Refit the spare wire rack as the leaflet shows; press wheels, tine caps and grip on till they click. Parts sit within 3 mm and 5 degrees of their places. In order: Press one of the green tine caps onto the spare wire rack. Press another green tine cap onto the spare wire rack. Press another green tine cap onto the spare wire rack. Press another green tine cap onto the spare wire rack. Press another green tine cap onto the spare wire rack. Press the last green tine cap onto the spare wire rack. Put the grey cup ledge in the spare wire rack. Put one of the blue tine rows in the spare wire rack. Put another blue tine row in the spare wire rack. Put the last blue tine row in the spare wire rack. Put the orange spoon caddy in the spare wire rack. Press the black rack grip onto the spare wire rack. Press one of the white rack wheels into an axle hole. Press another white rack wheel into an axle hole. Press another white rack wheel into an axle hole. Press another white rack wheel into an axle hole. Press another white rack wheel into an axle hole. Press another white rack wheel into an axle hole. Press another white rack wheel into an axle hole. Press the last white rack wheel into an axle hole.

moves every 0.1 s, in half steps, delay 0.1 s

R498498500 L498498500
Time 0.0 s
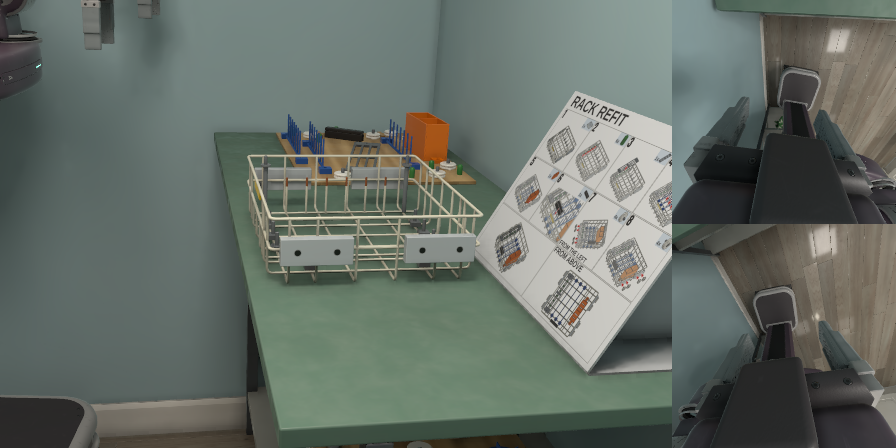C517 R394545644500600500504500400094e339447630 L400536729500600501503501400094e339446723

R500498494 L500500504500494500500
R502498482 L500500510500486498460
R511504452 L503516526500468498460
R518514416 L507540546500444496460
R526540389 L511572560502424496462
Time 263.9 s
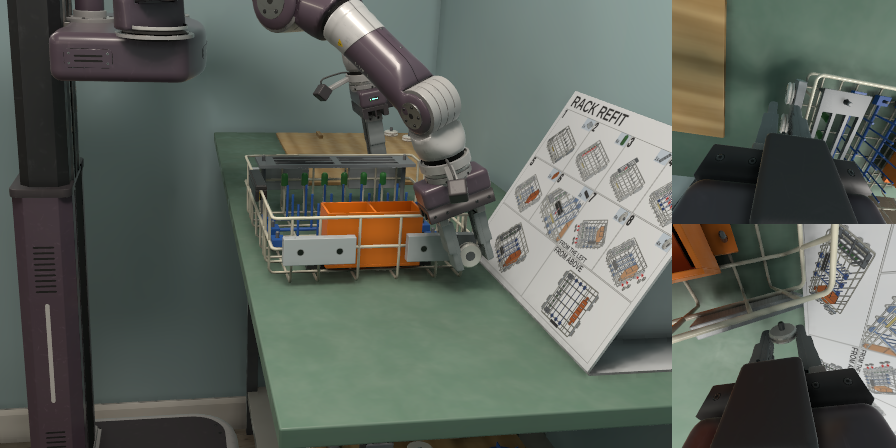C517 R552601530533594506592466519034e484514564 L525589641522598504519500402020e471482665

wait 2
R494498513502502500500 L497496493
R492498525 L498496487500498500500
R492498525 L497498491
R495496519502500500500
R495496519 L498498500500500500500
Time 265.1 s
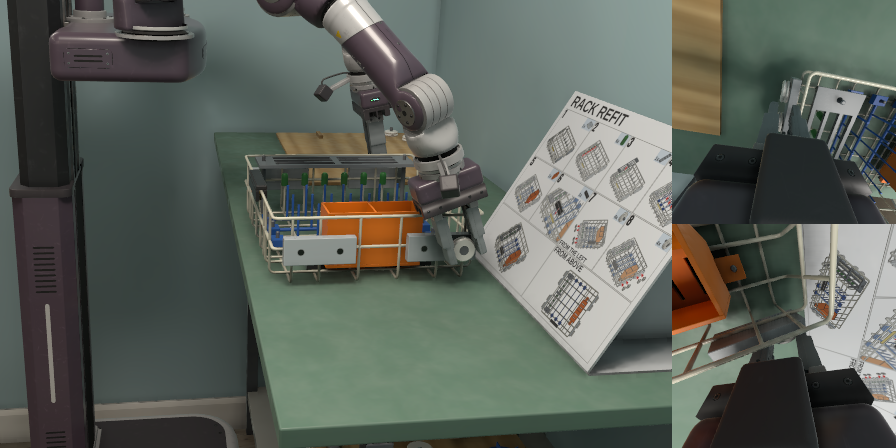C517 R551601536534594506592466518034e484509568 L525589639521598505520501402018e471483663

hold
hold
R496496511 L499498494
R495496505 L498498500
R496496497 L497498504
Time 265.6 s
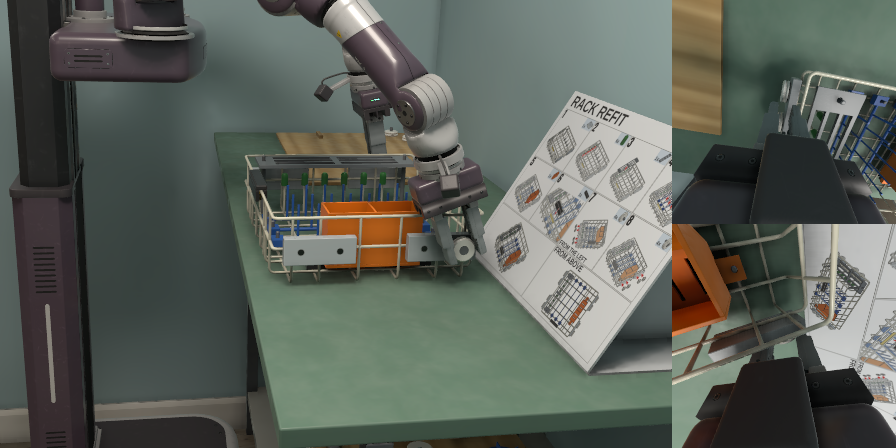C517 R551601536533594506592466519034e484509568 L525589639521598506520501402018e471483663

R497496493 L497498506
R499496492 L497498506
L497498504
hold
hold
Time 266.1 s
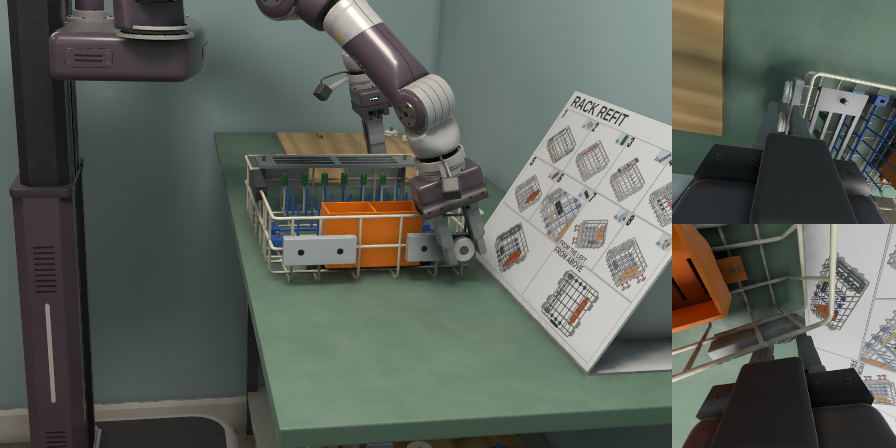C517 R551601537533594508592466519034e484511567 L525588640521598504520500402020e471483664

hold
hold
hold
L498498498
hold
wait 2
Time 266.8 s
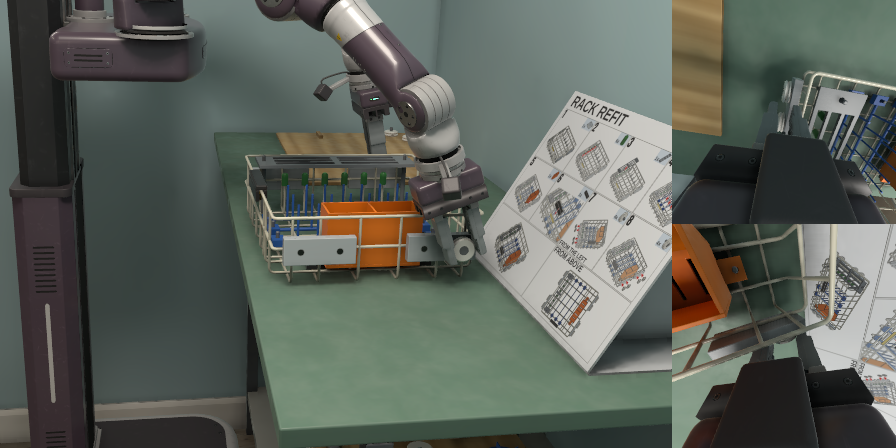C517 R551601536533594509592466518034e484511567 L525589640521598504520500402020e471483663

R499496492498502500510
R499496492498502500509
hold
hold
hold
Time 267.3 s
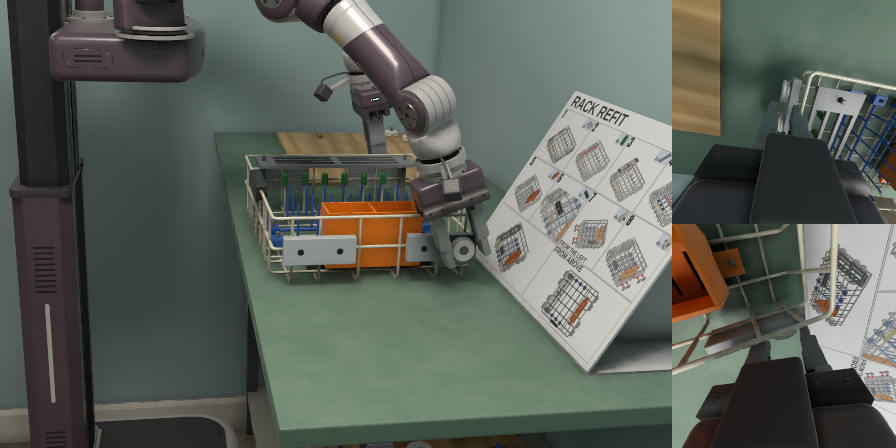C517 R551602535533594508592466518043e484511566 L525589639521598505520500402020e471483663

hold
hold
hold
hold
R497494493 L496492510
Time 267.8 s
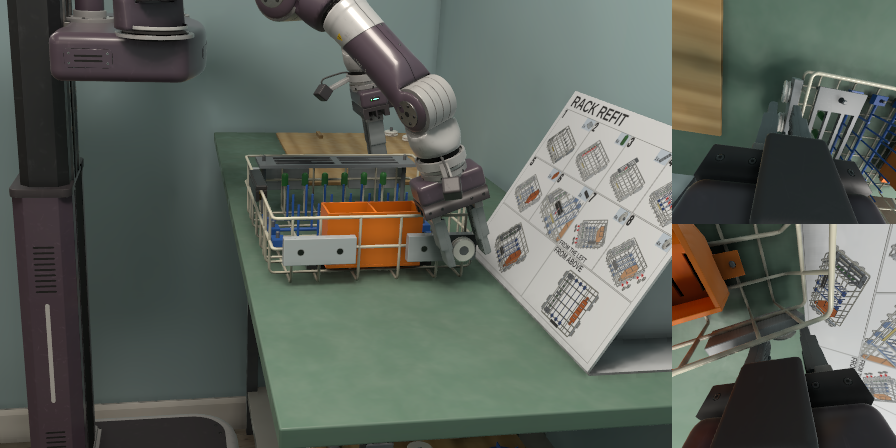C517 R551601535533594508592466518043e484511567 L525589639521598504520500402020e471483664

R498488489 L496486524
R499462492 L498478546500498500500
R498432500 L502474573500496500500
R492398513 L504482604500494500500
R485378530504498503500 L503492626500494500500
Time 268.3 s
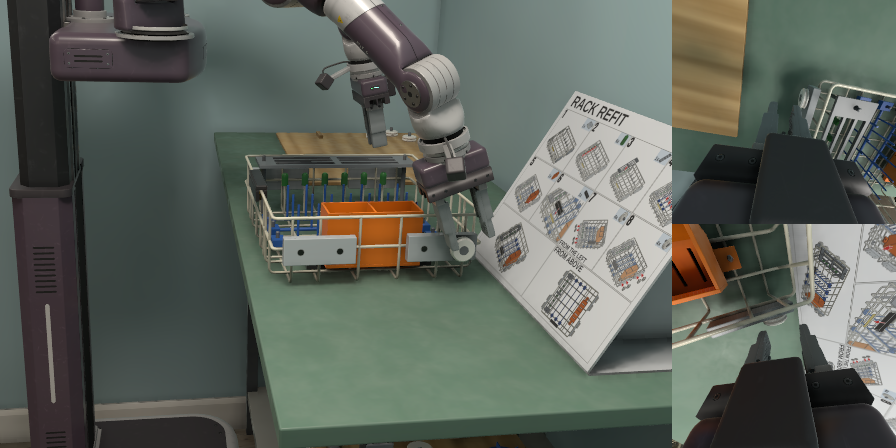C517 R551592533533594507592466518043e484506566 L525584651521598504522500402020e471477669

R469378564509498508500 L503496638500494500500
R455398596514498511509 L505498639500492500500
R445438618516496511500 L505498639502492500500
R442470628518494513500 L505498637502492500500
R441490634520496514500 L505498639502492500500
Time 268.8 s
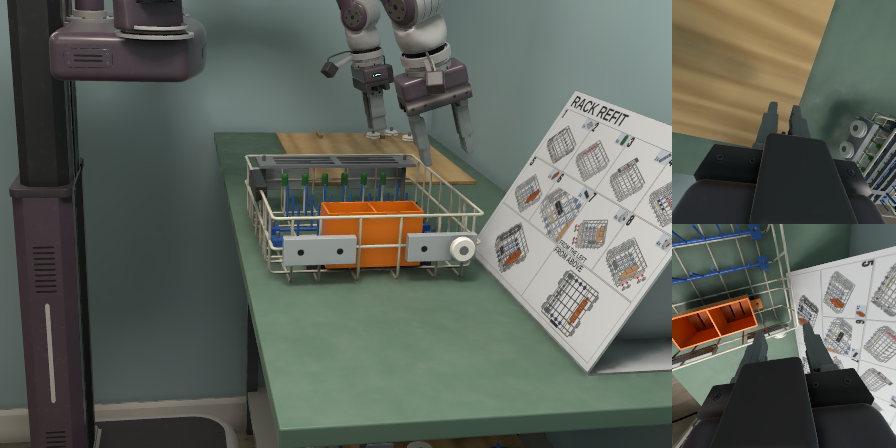C517 R542568554527595516594470517052e477478576 L526584687521598505527499404020e475471689

R440496634522496514500 L507498639502492498500
R441498634522496514500 L507498639502492498500
R439498634520496514500 L505498639500492500500
R439498634520496514500 L507498639500494500500
R439498634520496514500 L507498639502494498500
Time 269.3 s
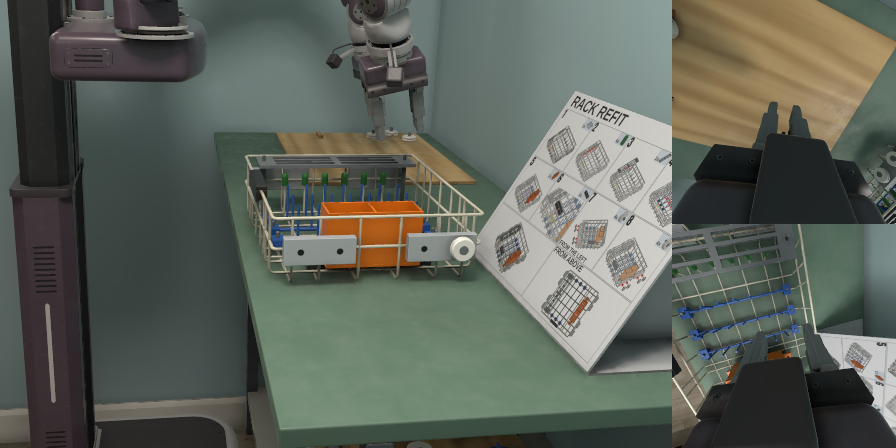C517 R526567588516593532596478515052e471467589 L528584723520598506534499406020e476470711

R441496634520496514500 L507498639502492498500
R441496634522496512500 L507498639502492500500
R439496632522496512500 L507500637502492500500
R439496632520494512500 L507504637500494498500
R439496632520494514500 L505524627500494498500
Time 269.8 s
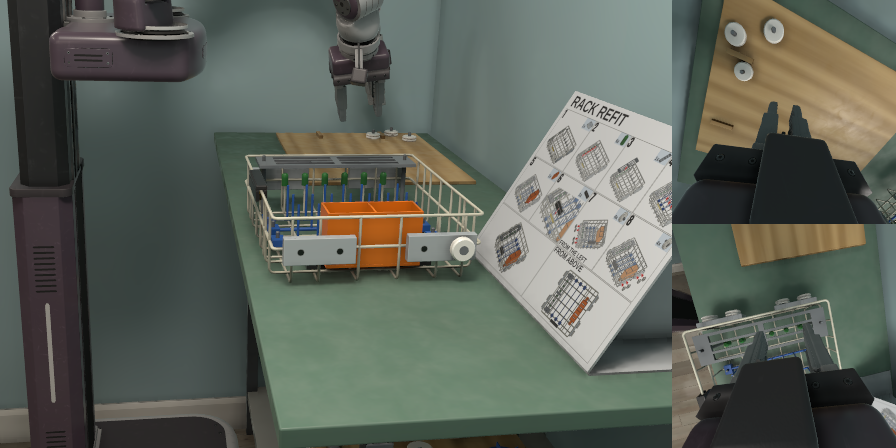C517 R511567622505588547598486514052e466462602 L529584759520598507540499408020e475476733

R439496632522496514500 L504546608502494498500
R439494632522498512500 L504562572
R439494630522496512500e494504548 L504562537502498498500
R440494628522496512500e498506548 L500540512
R440494626522496512500 L500514500
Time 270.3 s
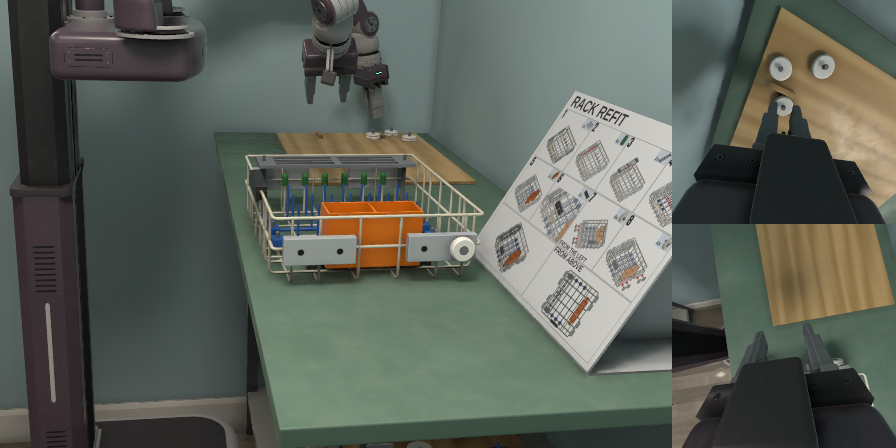C517 R496566656494579561599495516052e462462614 L530598780520598508543499410020e474494746

R441492622520496512500
R445492610518498511500
R459494582515498509500
R473496548511498504500
R488496520
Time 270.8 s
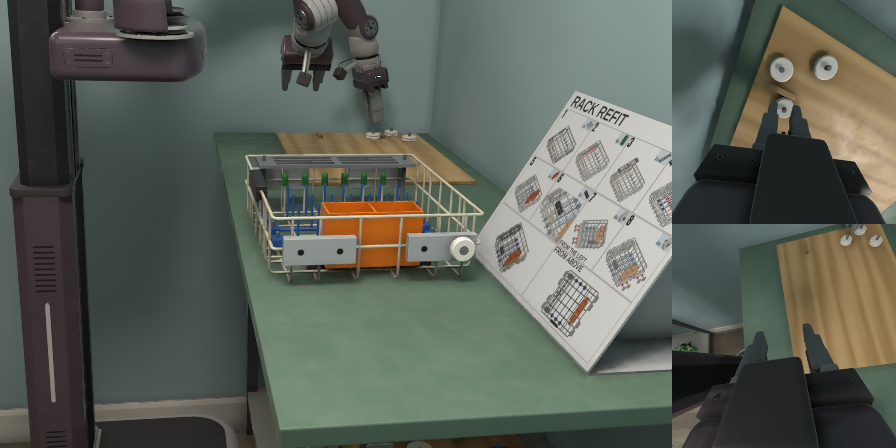C517 R483566683486570570598501518052e460465626 L530598780520598509543499410020e474496746

hold
hold
hold
hold
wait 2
R499500496
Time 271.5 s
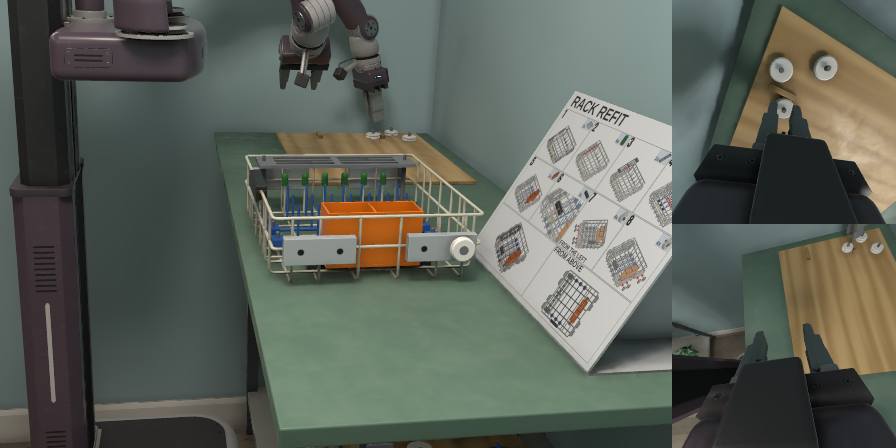C517 R483565685486568572598501518052e459466627 L530598780520598509543499410020e474496746

R499500494
hold
hold
hold
L499514496
L499530494502500502500
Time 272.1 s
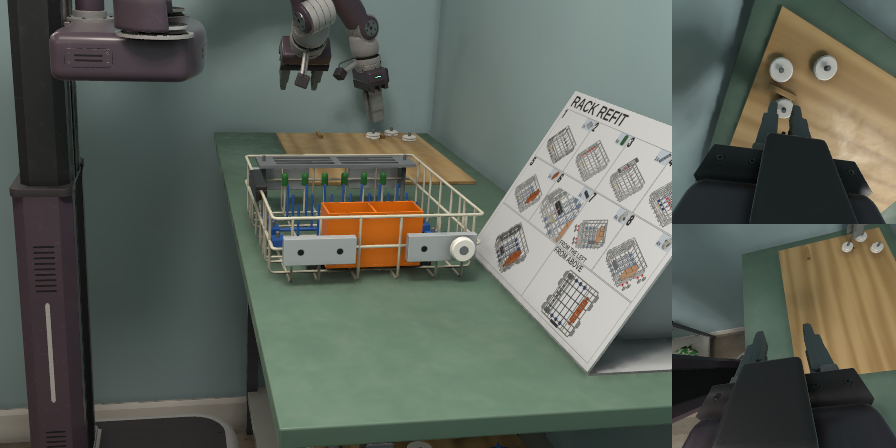C517 R483566684486568572598501518052e459466627 L530598780520598509543499410020e474496746

R498500498 L499534494
L499524496
L498512498
L498502498
hold
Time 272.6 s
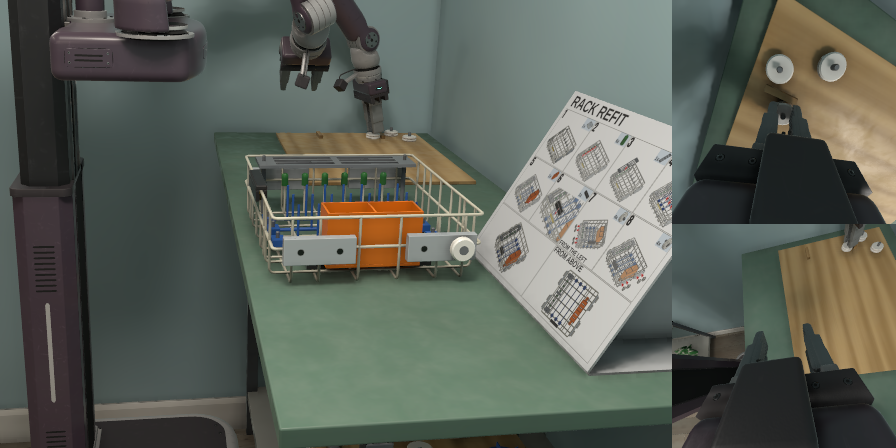C517 R483566684486568572598501518052e460466627 L530605779519598509543500410020e475502746

L498498498500500500480
hold
hold
hold
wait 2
L496486497
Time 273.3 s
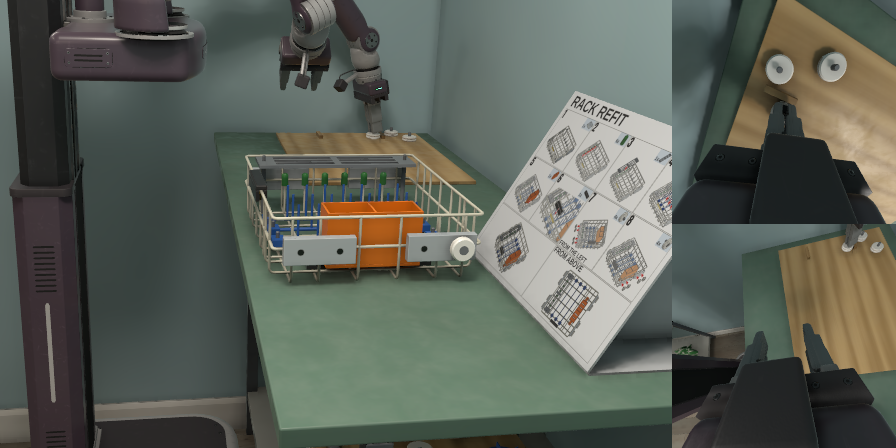C517 R483566684486568572598501518052e460466627 L530605779519598509543500410007e475503746

L495470493500502498500
L484434475494502497500
L470398448489504496500
L452372415481508495500
L438366390473510491500
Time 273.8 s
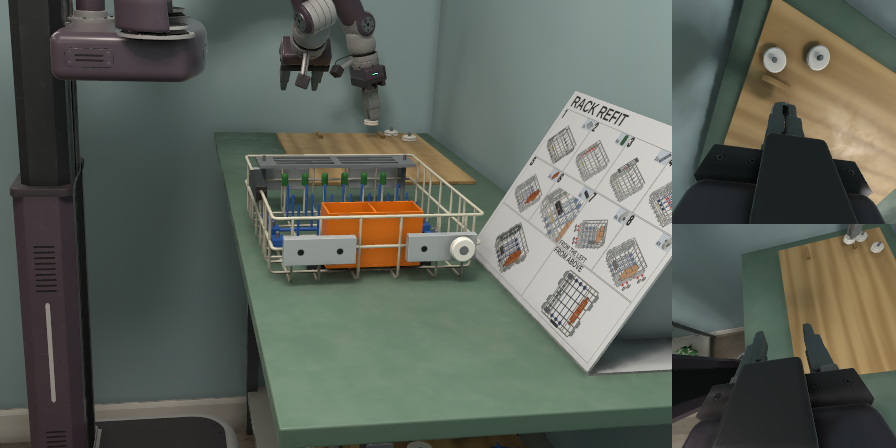C517 R483566685486568572598501518052e460466627 L528593774522597506541496409007e473488744

L430382376469512491500
L427408372467512492500
Re498500500 L427444372465512492500e454432470
L428474374465512492500
L428490374467514492500
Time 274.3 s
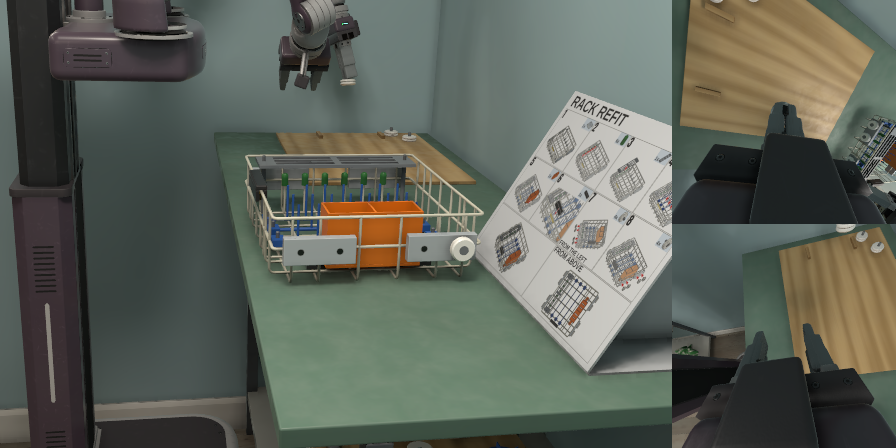C517 R482566684486568572598501518052e460466627 L510567743530593480532470410007e458457734

L427494372467514490500
L425492371467512490500
L426492374467512492500
L432494385471512493500
L444494403475510494500
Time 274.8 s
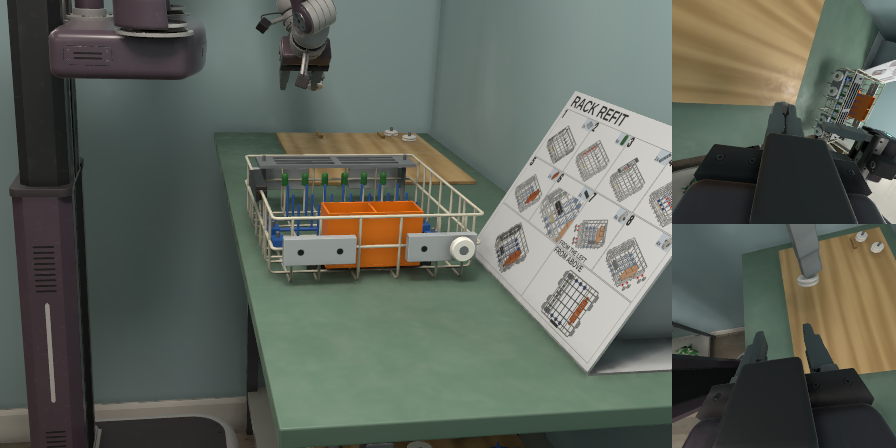C517 R483566684486568572598501518052e460466627 L492565710533581452519444419007e451454727

L462496437482506497500
L479496468490504498500
L492498488
hold
hold
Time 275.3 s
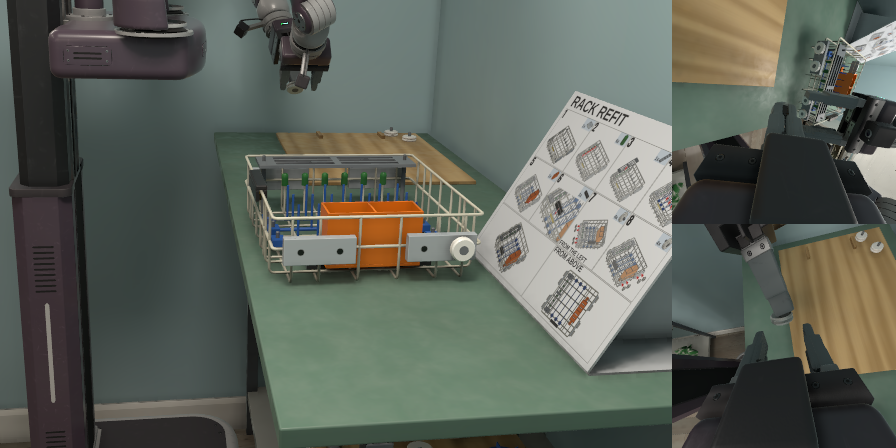C517 R483566684486568572598501518052e460466627 L483565696533573440513434426007e449456724

hold
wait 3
R494506511
R492514525
R490520533502500500500
R492522533
